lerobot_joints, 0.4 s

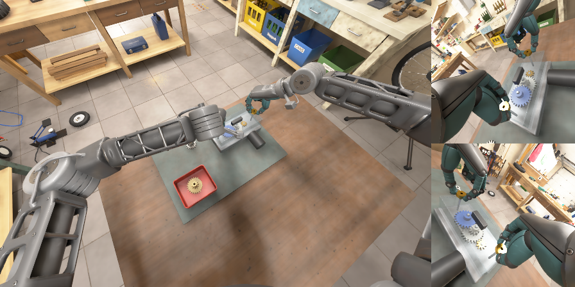R joints 105 56 -113 96 109 -43 -18, 589 -222 111, -1 1 -100, 65 76 0, 15, tips 14 32 124, 24 63 125, 6 62 125, -11 43 56. L joints 75 19 -78 105 45 -84 65, 514 -61 113, 0 -1 -100, -96 29 0, 17, tips 15 -30 124, 24 -61 126, 6 -64 125, -10 -43 57. Torso joints 374. Base. Head -8 64. Camera 222 -8 597, 44 -6 -90, -13 -99 0
{"right_j1.pos": 105.1, "right_j2.pos": 55.8, "right_j3.pos": -113.0, "right_j4.pos": 96.0, "right_j5.pos": 108.6, "right_j6.pos": -42.9, "right_j7.pos": -17.5, "right_grip.pos": 16, "right_thumb_x.pos": 14.3, "right_thumb_y.pos": 32.0, "right_thumb_z.pos": 124.1, "right_index_x.pos": 24.1, "right_index_y.pos": 63.2, "right_index_z.pos": 125.5, "right_middle_x.pos": 6.2, "right_middle_y.pos": 61.8, "right_middle_z.pos": 124.8, "right_ring_x.pos": -10.8, "right_ring_y.pos": 43.0, "right_ring_z.pos": 55.8, "left_j1.pos": 75.1, "left_j2.pos": 19.1, "left_j3.pos": -78.0, "left_j4.pos": 104.8, "left_j5.pos": 44.5, "left_j6.pos": -84.1, "left_j7.pos": 64.9, "left_grip.pos": 18, "left_thumb_x.pos": 15.1, "left_thumb_y.pos": -30.4, "left_thumb_z.pos": 124.0, "left_index_x.pos": 23.7, "left_index_y.pos": -60.9, "left_index_z.pos": 125.6, "left_middle_x.pos": 6.4, "left_middle_y.pos": -63.6, "left_middle_z.pos": 124.9, "left_ring_x.pos": -9.9, "left_ring_y.pos": -42.7, "left_ring_z.pos": 56.5, "t1.pos": 374.1, "forward.pos": 0.0, "left.pos": 0.0, "turn_left.pos": 0.0, "pan.pos": -7.7, "tilt.pos": 63.7}

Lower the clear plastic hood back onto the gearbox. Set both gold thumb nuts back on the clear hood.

{"right_j1.pos": 110.4, "right_j2.pos": 55.9, "right_j3.pos": -118.7, "right_j4.pos": 105.1, "right_j5.pos": 79.8, "right_j6.pos": -42.3, "right_j7.pos": 31.5, "right_grip.pos": 2, "right_thumb_x.pos": 16.0, "right_thumb_y.pos": 38.5, "right_thumb_z.pos": 123.1, "right_index_x.pos": 22.4, "right_index_y.pos": 59.0, "right_index_z.pos": 124.4, "right_middle_x.pos": 6.3, "right_middle_y.pos": 59.9, "right_middle_z.pos": 123.9, "right_ring_x.pos": -10.8, "right_ring_y.pos": 43.0, "right_ring_z.pos": 55.7, "left_j1.pos": 75.2, "left_j2.pos": 24.3, "left_j3.pos": -77.3, "left_j4.pos": 103.9, "left_j5.pos": 57.0, "left_j6.pos": -68.8, "left_j7.pos": 36.8, "left_grip.pos": 1, "left_thumb_x.pos": 15.8, "left_thumb_y.pos": -42.7, "left_thumb_z.pos": 121.0, "left_index_x.pos": 22.7, "left_index_y.pos": -55.7, "left_index_z.pos": 123.6, "left_middle_x.pos": 6.4, "left_middle_y.pos": -58.4, "left_middle_z.pos": 122.8, "left_ring_x.pos": -9.9, "left_ring_y.pos": -43.7, "left_ring_z.pos": 55.6, "t1.pos": 373.9, "forward.pos": 0.0, "left.pos": 0.0, "turn_left.pos": 0.0, "pan.pos": -7.7, "tilt.pos": 63.7}
